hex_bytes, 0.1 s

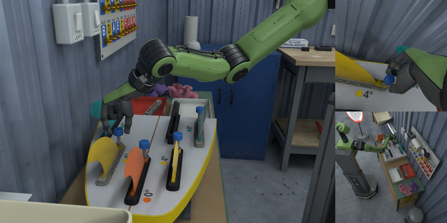R -123 327 703, 0 100 0, -92 0 39, 10, tips 3 30 124, 27 67 126, 6 45 70, -10 41 62. Base. Camera 485, 0 36 93, 100 -1 0

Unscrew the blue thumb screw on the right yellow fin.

800800800800800800D438218078037E77F2802800800800800800800800800800
